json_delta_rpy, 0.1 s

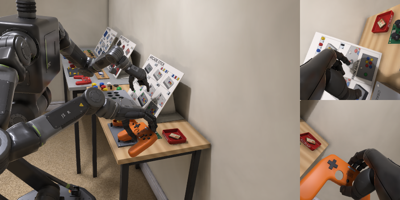R 436 -235 165, 44 0 -90, 85 32 42, 52, tips 15 14 124, 21 81 126, 4 81 126, -12 82 122, -28 77 109. L 452 207 158, 22 26 -94, -93 35 -12, 45, tips 15 -6 125, 15 -88 126, 7 -44 75, -10 -40 66, -21 -39 59. Base. Camera 364 -981 612, 11 91 -39, 99 -9 7

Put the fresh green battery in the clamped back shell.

{"right": {"grip": 0.38}, "left": {"position": {"x": -11.1, "y": 20.1, "z": 3.8}, "rotation": {"roll": -0.9, "pitch": 0.1, "yaw": 1.7}}}
